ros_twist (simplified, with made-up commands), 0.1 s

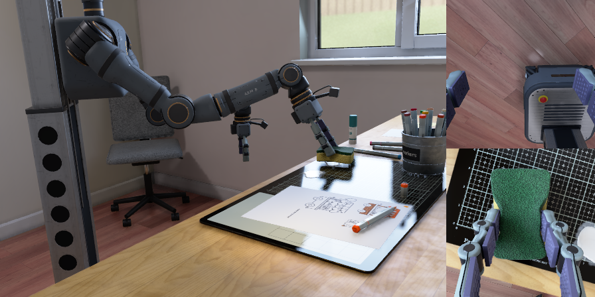R 711 -298 804, 43 -25 -87, -50 -87 0, 43. L 531 217 649, 0 0 -100, 0 -100 0, 106. Camera 327 -1429 1109, 7 97 -24, 99 -9 -6

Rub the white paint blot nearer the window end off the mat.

right_twist: {linear: {x: 0.000, y: 0.001, z: -0.010}, angular: {x: 0.00, y: 0.00, z: 0.00}}
right_gripper: {position: 0.042}
left_twist: {linear: {x: 0.000, y: 0.000, z: 0.000}, angular: {x: 0.00, y: 0.00, z: 0.00}}
left_gripper: {position: 0.106}
